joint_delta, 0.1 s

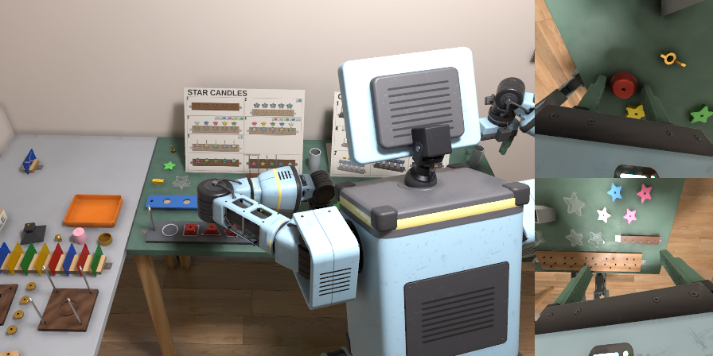R joints 137 80 -79 126 -70 111 -130, 351 -378 253, -1 0 -100, 0 -100 0, 110. L joints 108 40 -96 131 75 -86 142, 356 137 17, 1 0 -100, 77 -64 0, 57. Torso joints 381. Base. Camera -543 535 1164, 70 -19 -68, -24 -97 1

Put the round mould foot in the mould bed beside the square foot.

L500500500500500500500463 B500500500
